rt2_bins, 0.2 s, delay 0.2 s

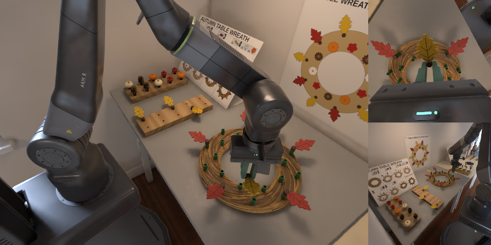R 403 -342 124, 0 0 -100, -71 70 0, 13. Base. Camera 71 -503 618, 46 58 -67, 77 -64 -3

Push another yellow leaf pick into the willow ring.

0 128 125 121 128 128 127 232 128 128 128
